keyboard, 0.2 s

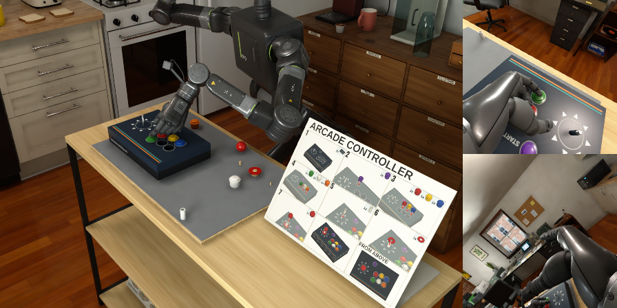R -245 440 1858, 14 3 -99, -98 -16 -14, 96, tips 15 -12 123, 21 106 124, 4 106 125, -13 107 122, -28 104 102. L -244 813 1433, -65 73 21, 7 -22 97, 32, tips 15 -13 125, 18 -77 125, 6 -43 74, -10 -40 66, -22 -39 60. Camera 909, 0 54 84, 100 0 0

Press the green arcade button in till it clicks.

L> r2 z3 index -1 -1 0
